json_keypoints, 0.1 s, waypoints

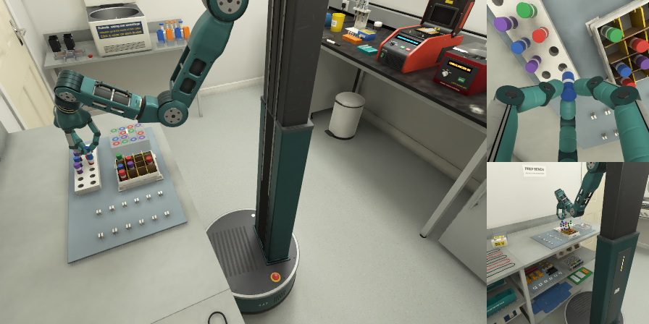R 550 -32 143, 1 0 -100, -69 72 0, 13, tips 0 -14 152, 14 8 152, -12 7 152. Base. Camera 238 793 705, -19 -73 -65, -97 25 0
{"arm": {"points": [549.3, -31.6, 263.1, 561.6, -43.4, 143.1, 538.7, -19.7, 143.0], "thumb": [0.0, -14.3, 151.9], "index": [13.6, 7.9, 152.0], "middle": [-12.5, 7.2, 152.3]}, "base": [0.0, 0.0, 0.000]}

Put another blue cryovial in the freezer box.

{"arm": {"points": [488.3, -53.3, 262.0, 494.1, -61.9, 142.0, 482.0, -45.4, 142.0], "thumb": [0.0, -6.6, 148.5], "index": [3.4, 2.3, 146.8], "middle": [-1.6, 0.8, 146.1]}, "base": [0.0, 0.0, -0.001]}
